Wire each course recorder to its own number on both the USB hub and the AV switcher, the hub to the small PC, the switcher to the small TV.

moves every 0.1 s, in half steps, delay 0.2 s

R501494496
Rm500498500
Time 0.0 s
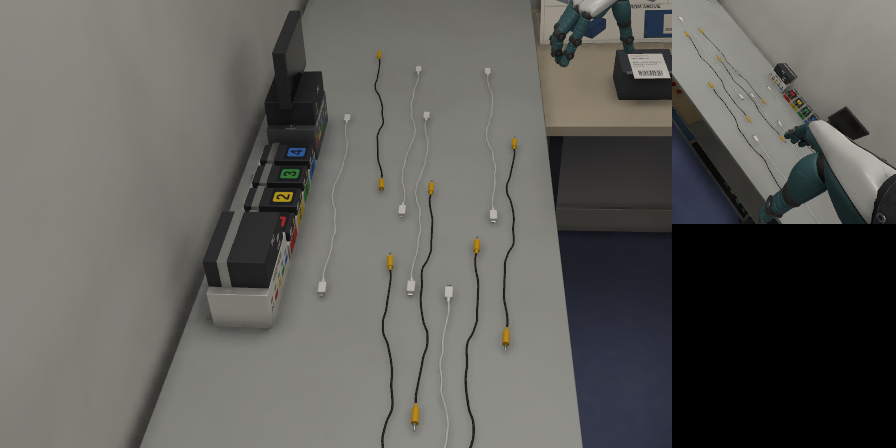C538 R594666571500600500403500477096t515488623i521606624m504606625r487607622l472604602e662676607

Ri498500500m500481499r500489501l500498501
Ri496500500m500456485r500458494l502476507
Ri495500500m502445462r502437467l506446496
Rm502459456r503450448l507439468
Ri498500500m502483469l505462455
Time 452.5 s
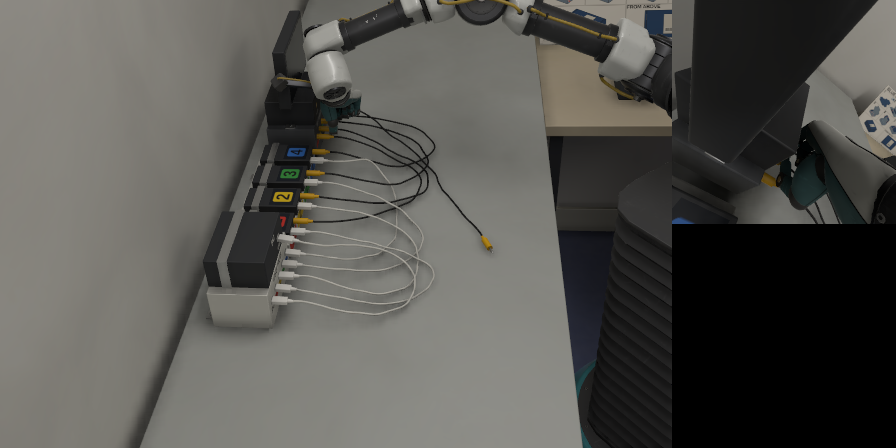C538 R478729625497600505513495599000t517542604i519554609m507544565r490542558l479541553e551653608

R505494497t500492502i499507500m500500502l500500504
Rm500500502r499500502
R508494501i500501500r500500502
R509492499i500499500m499500502r500500502
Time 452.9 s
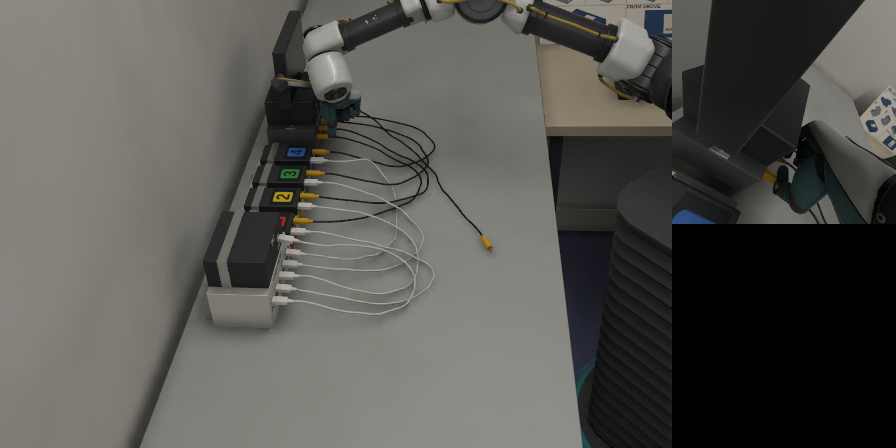C538 R478729624497600505512495599007t517532606i518564608m507544571r490541563l479539559e551653608

R509484499i500498500
R509474499t500501500m500500502r500499501
R520458498r500499501
R528448497m500500501
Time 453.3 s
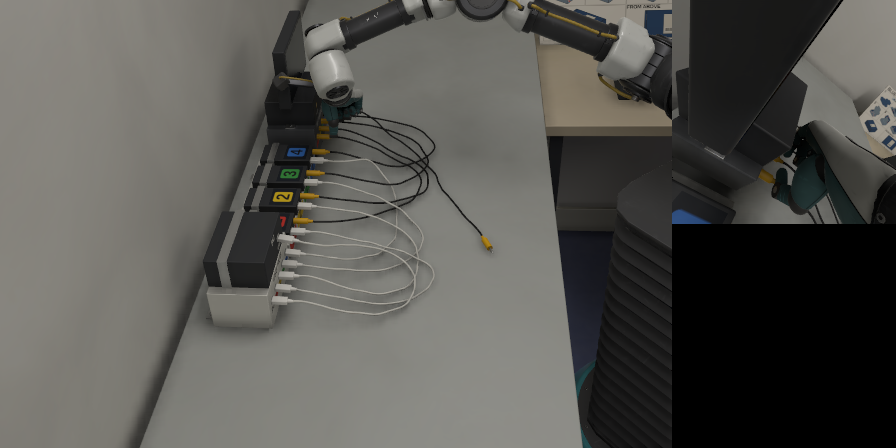C538 R479727624497600505512495599007t517531607i518563608m506544573r490541565l479539559e552651609

R526458498
hold
hold
hold
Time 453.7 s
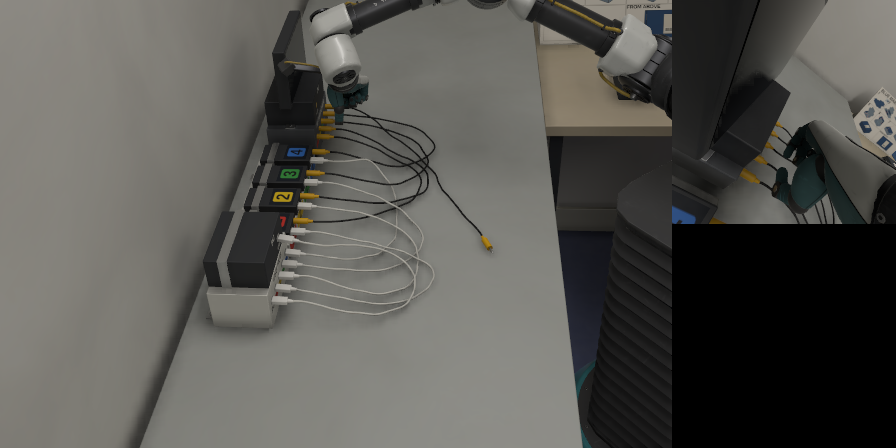C538 R483720624497600505512495599006t517532607i518562608m506544574r490540566l479539559e556646613

hold
R518494485500486500500t500499500i500501500
R530492466499472502500
R543496445499456502500
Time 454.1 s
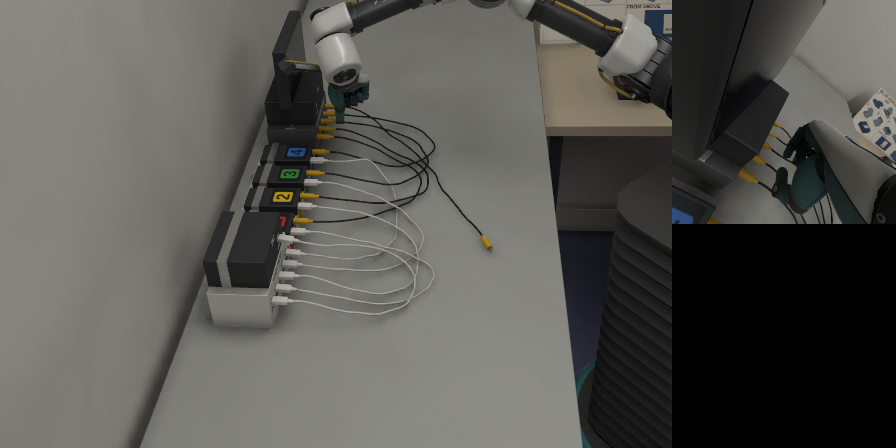C538 R483720624497600505512495599006t517532607i518562608m506544574r490540566l479539559e557646613

R547502433499444504500
R549508427497438503500
R547510425497436503500
R547512425497436501500
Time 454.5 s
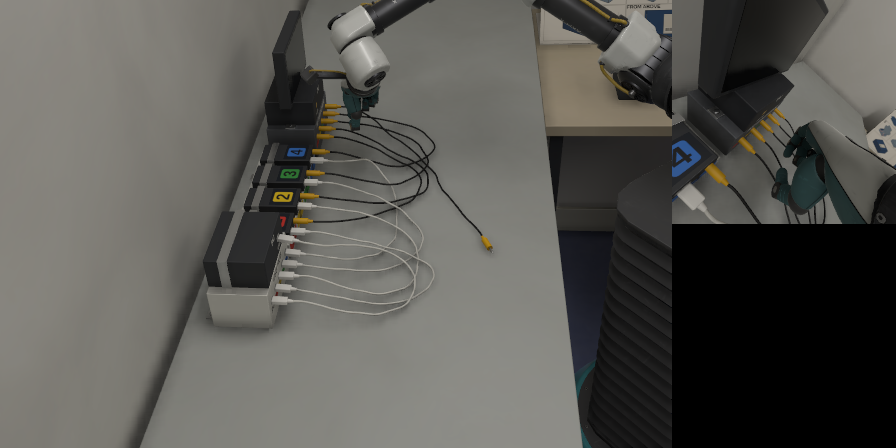C538 R491720613494600503480495598007t517531607i518563608m506544574r490540566l479539559e564639621

R545512424497436501500
R545512424496436501500
R545512426496436501500
R545514426494438500500
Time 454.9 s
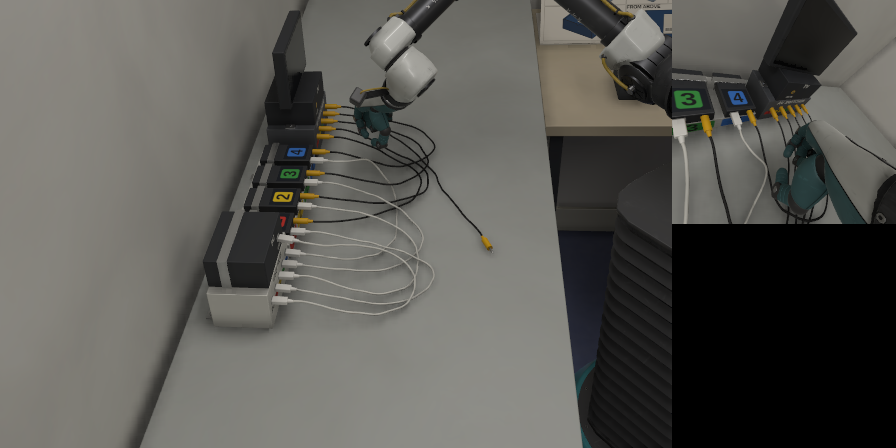C538 R500724595492600498435497576007t517531607i518563608m506544574r490540566l479539559e570637626

R545514426494438500500
R543516426494436500500
R543516426496436501500
R543518426496438499500
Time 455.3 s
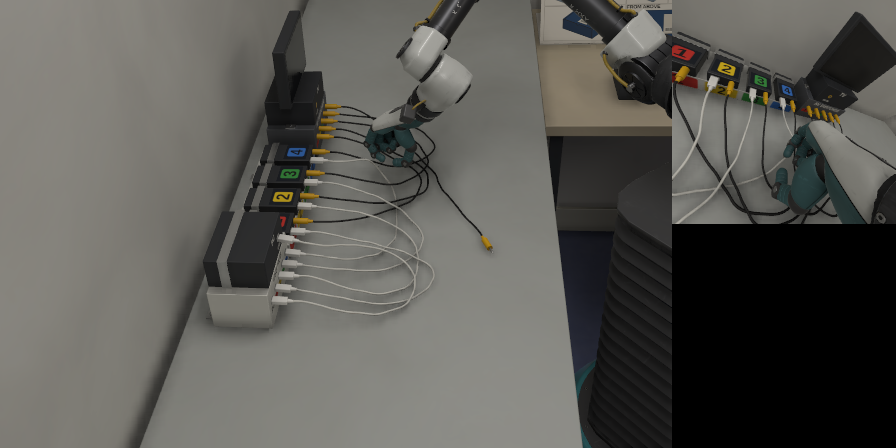C538 R508727582494600492412499547007t517531607i518563608m506544574r490540566l479539559e572638631

R540518427496440499500
R535518436496446499500
R529518450496458499500
R517510472496476499500
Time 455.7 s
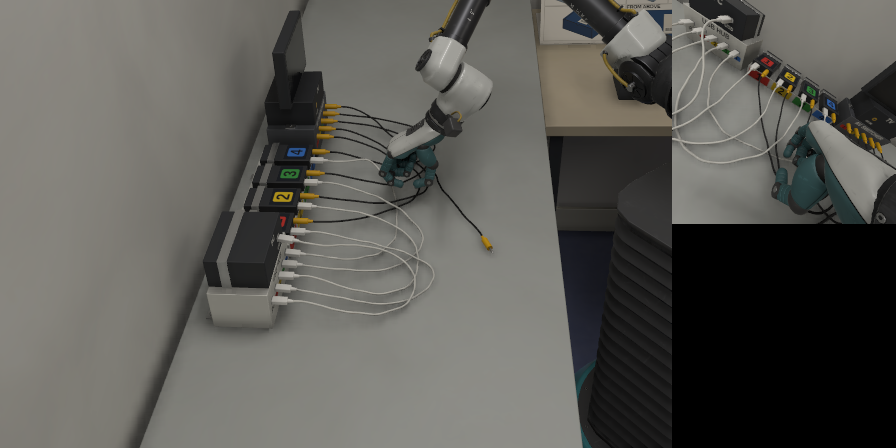C538 R515731568499599488400500506007t517531607i518563608m506544574r490540566l479539559e572637629

hold
hold
R503498499
hold
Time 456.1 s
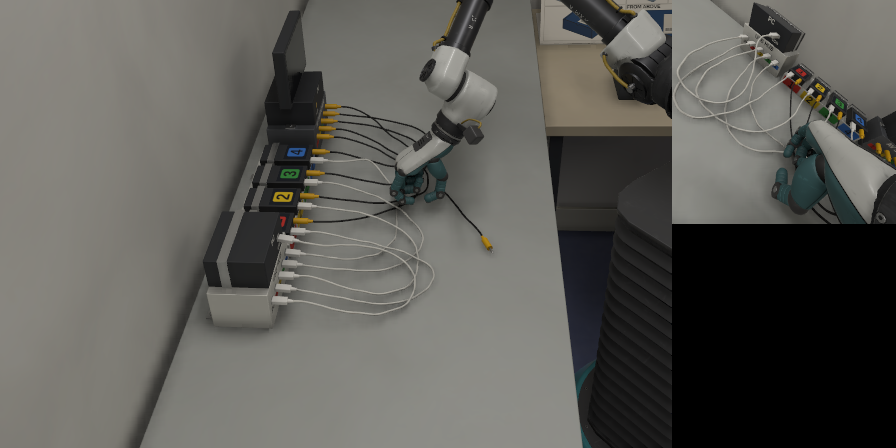C538 R518733563502599487400500491007t517531607i518563608m506544574r490540566l479539559e571637629

hold
hold
hold
hold
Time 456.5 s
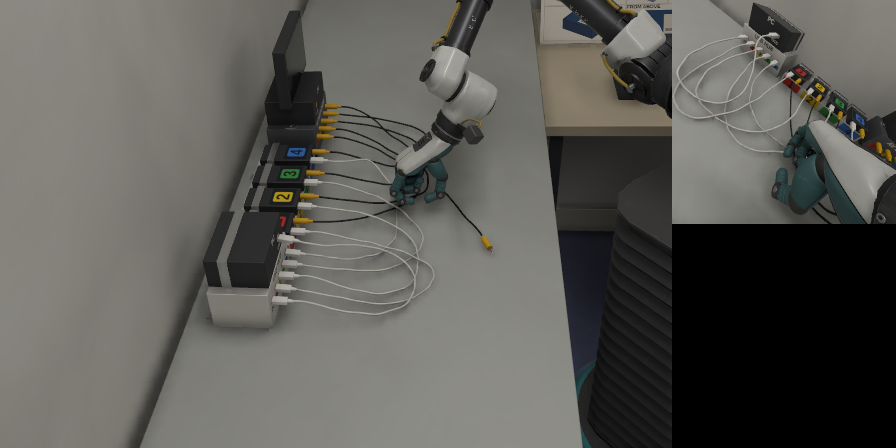C538 R518733563502599486400501491007t517531607i518563608m506544574r490540566l479539559e571637628

R501496498
hold
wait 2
B496502504
B485506515
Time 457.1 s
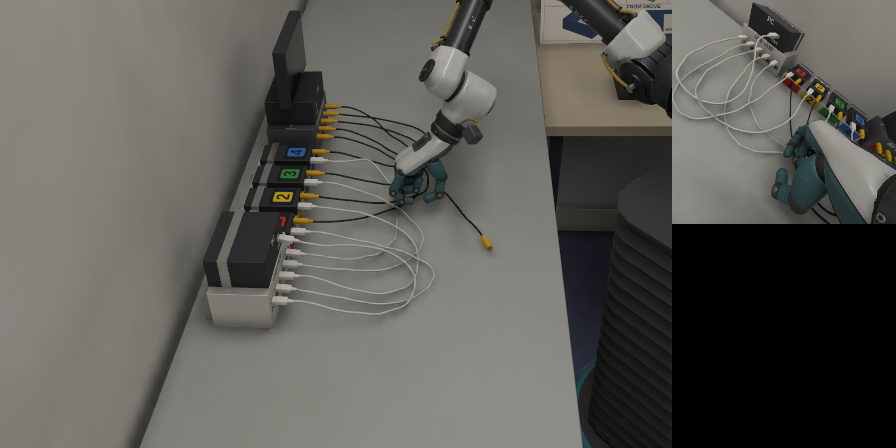C538 R518733563502599486400501491007t517531607i518563608m506544574r490540566l479539559e571637628

R504496499 B469511530
B457515542
B451518547
B455517544
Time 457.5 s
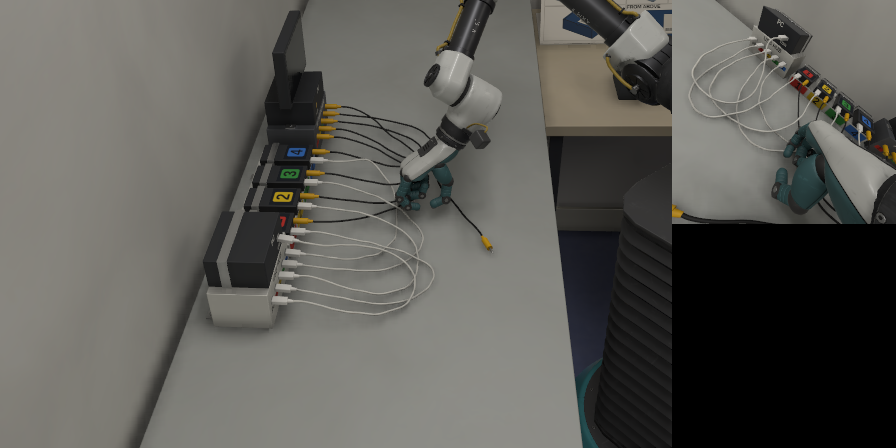C538 R525734556503599487401501485007t517531607i518563608m506544574r490540566l479539559e577637624

B466513534
B482506518
hold
hold
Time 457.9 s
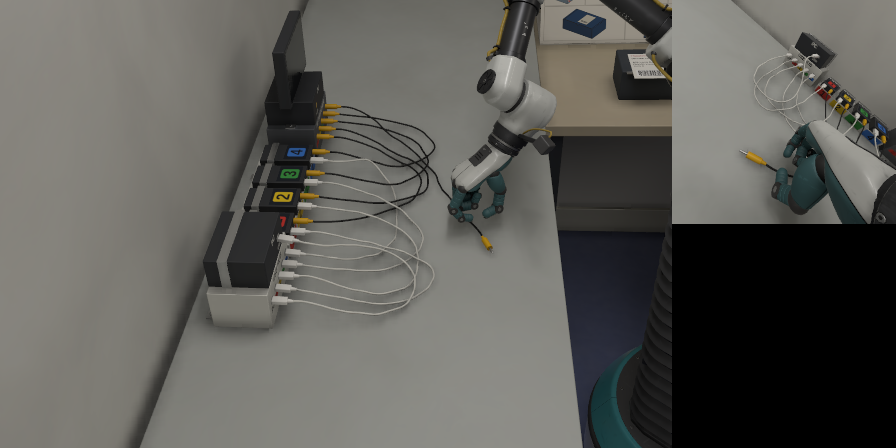C538 R546733546503599487403500474007t517531607i518563608m506544574r490540566l479539559e585637618

hold
hold
hold
hold
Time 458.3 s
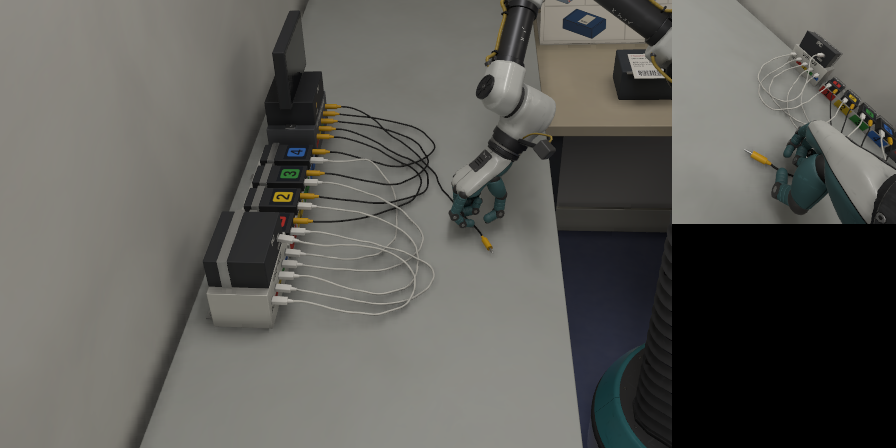C538 R543734545504599487403501474007t517531607i518563608m506544574r490540566l479539559e585637618

hold
hold
hold
hold
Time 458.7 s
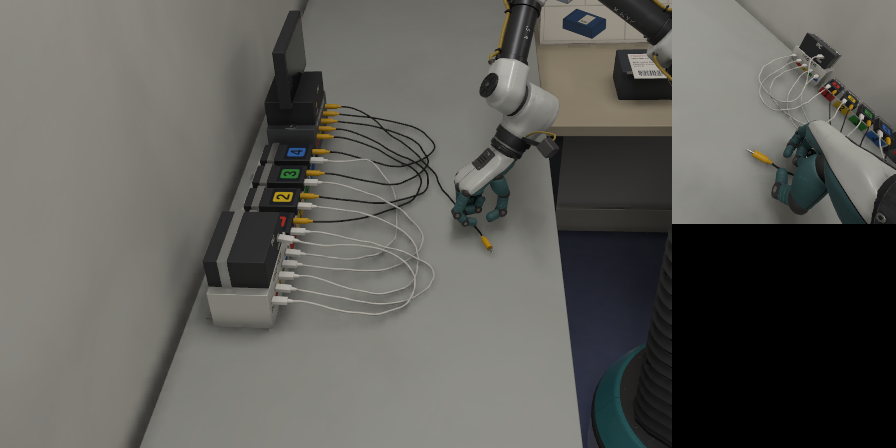C538 R544733545504599487403500474007t517531607i518563608m506544574r490540566l479539559e585637618

hold
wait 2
R502504492
R504512487
R506522483
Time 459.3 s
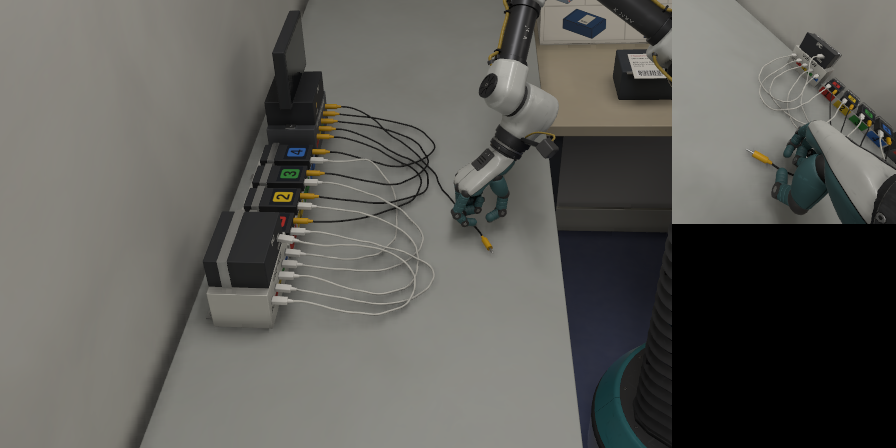C538 R544734545504599487403501474007t517531607i518563608m506544574r490540566l479539559e585636617

R506526483499498502500
R506524489
R506518494
R504508499
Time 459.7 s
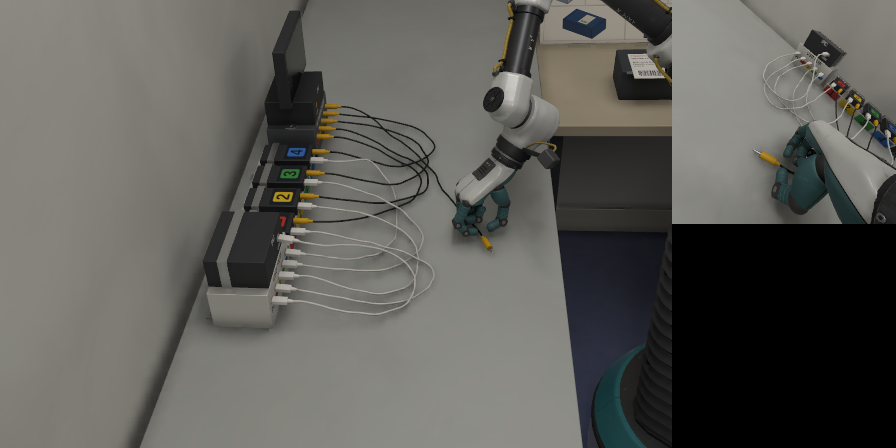C538 R545739542504599487404500473007t517531607i518563608m506544574r490540566l479539559e584631604

hold
hold
R503498499500500500500t500505500i500495500
hold
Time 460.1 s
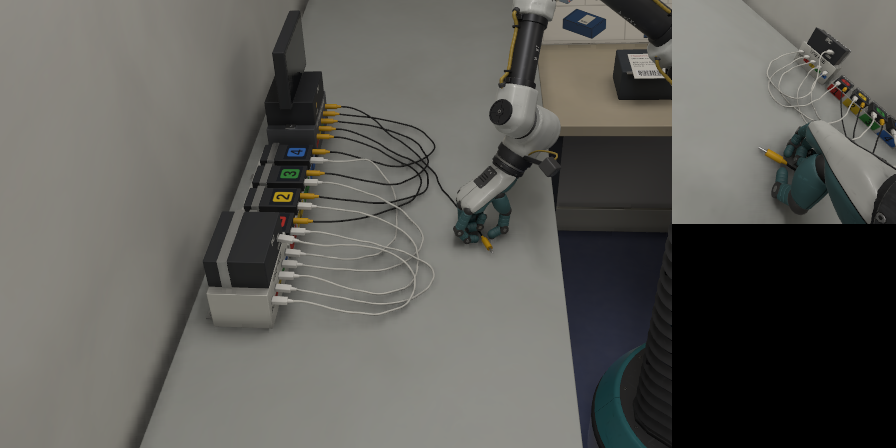C538 R545740542504599487404500473007t517531606i518563608m506544574r490540566l479539559e584631602

Ri500495500
Ri501495500
R502498501i501495500
Rt500501500i501495500
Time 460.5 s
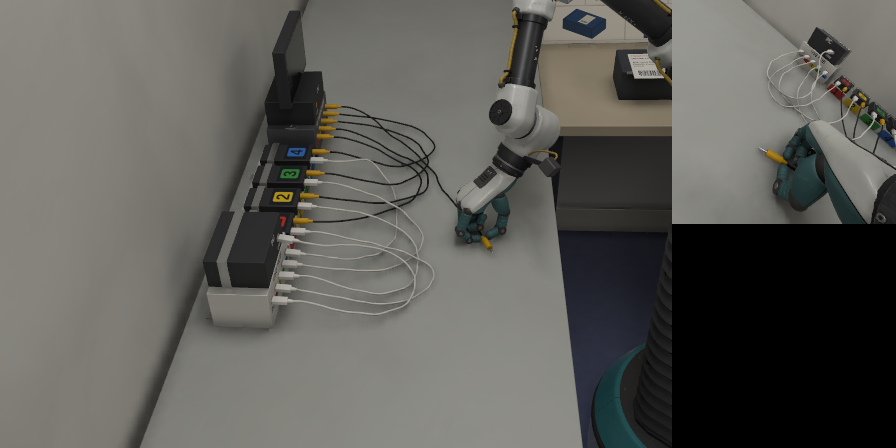C538 R545740542504599486404500473000t517536606i518558608m506544574r490540566l479539559e584631601

Rt500502500i500498500
Rt500502498i500498498m500500499
Rt501506496i501494496m500500497r500500497l500500497
Rt501509494i502491494l501500497
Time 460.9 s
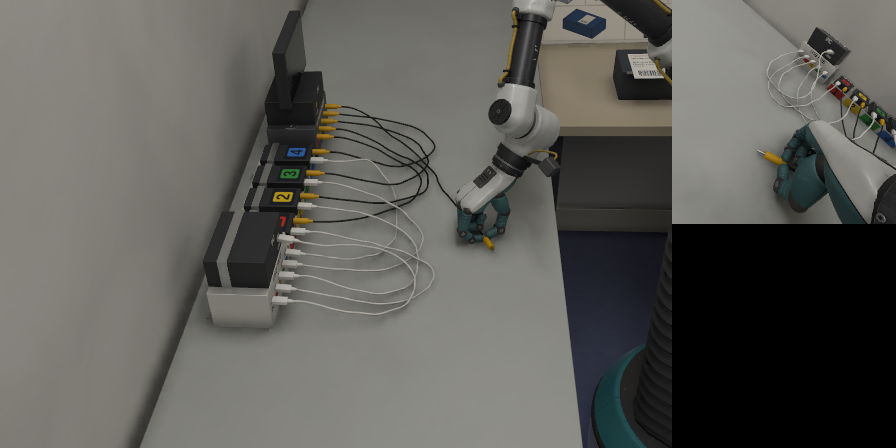C538 R545740542504599487404500473000t518537606i519554608m506544574r490540566l479539559e584631602

Rt501506497i501493497m500500497r500500497
Rt501503499i500496499m500500497r500500497l501501498
Rm500500497l500500498
Rm500500497r500500497l500500498
